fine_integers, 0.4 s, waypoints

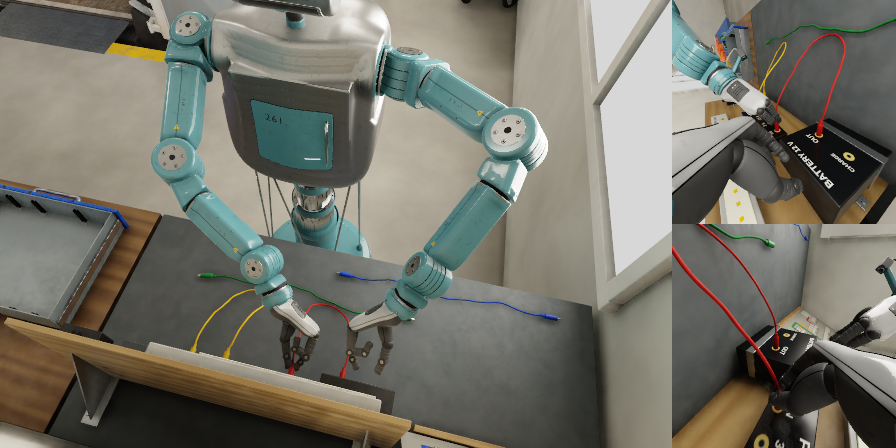R 620 139 991, 80 -3 -60, -1 100 -5, 0, tips 17 38 125, 17 54 125, 7 45 63. L 602 288 1052, 77 15 -63, -1 97 22, 17, tips 15 -25 125, 15 -69 125, 6 -44 74. Base. Camera 840 281 1947, -51 -12 -85, -24 97 0
62015,13869,99085,-363,22158,-562,0,1708,3792,12456,1735,5376,12541,666,4516,6339,60178,28833,105187,1126,22577,2599,1669,1478,-2470,12460,1499,-6909,12546,612,-4369,7378,0,0,0

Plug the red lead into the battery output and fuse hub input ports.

62597,13580,98969,-324,22114,-622,0,1610,4598,12212,1805,4676,12300,668,4516,6326,60305,28826,105104,1129,22591,2599,1611,1506,-2432,12453,1485,-6867,12543,574,-4313,7335,27,-1,-1
